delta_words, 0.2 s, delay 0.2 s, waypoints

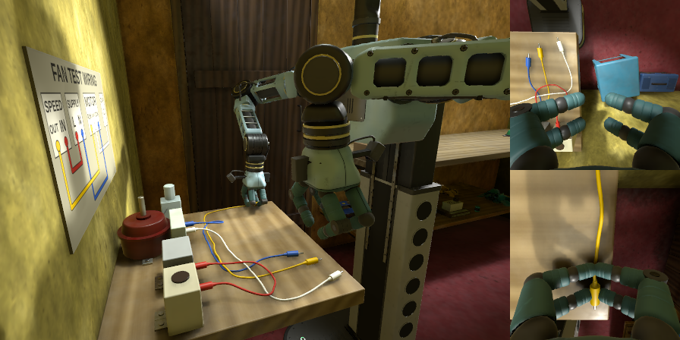R -17 383 880, -7 100 -3, -33 0 94, 0, tips 19 -5 108, 19 6 109, -19 11 108, -19 -11 108. L 100 203 367, 6 100 2, 33 0 -95, 22, tips 19 19 109, 19 -19 109, -19 -19 109, -19 20 109. Base. Camera 376, -1 27 96, 100 2 0

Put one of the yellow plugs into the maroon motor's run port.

R left 4 up 18 near 5 tipaway 0t500511490i500484483m500482485r500518485 L near 1 open 1t500500500i500500500m500500500r500500500 B500500500
